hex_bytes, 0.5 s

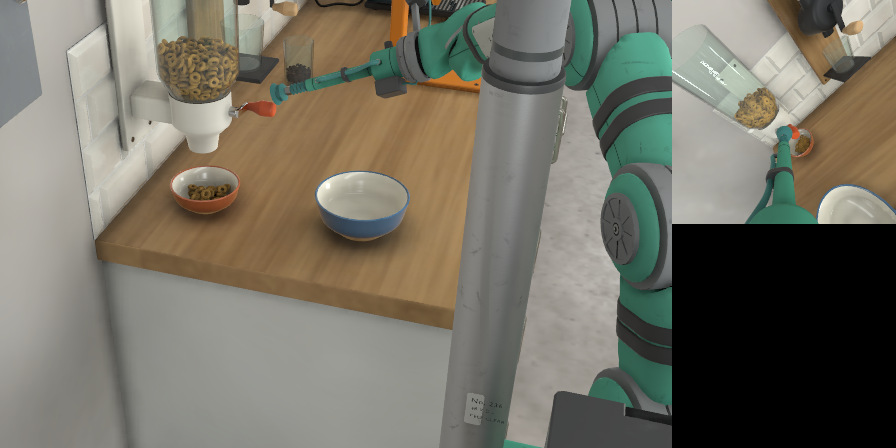R -76 622 1272, -88 39 25, 44 52 73, 40. Camera 821, 1 56 83, 100 -2 0

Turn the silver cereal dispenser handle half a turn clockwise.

7B882C50A4B250C74B000
